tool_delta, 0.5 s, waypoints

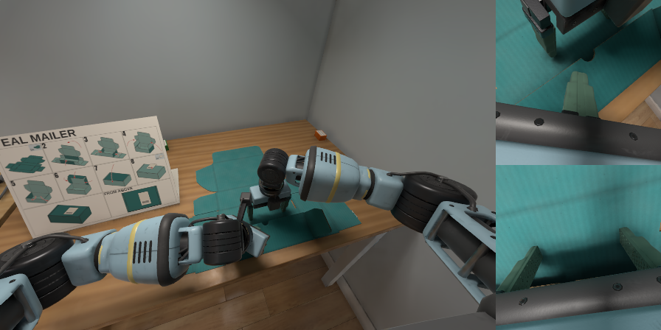R 63 511 338, -1 100 2, 96 0 28, 105. L 24 489 260, 34 79 51, 84 -2 -54, 0. Base. Head -8 42. Camera 1326, 0 67 75, 100 0 0

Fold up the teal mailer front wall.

R495498514499498499501 L515526443502499500500 B500500500 E499500
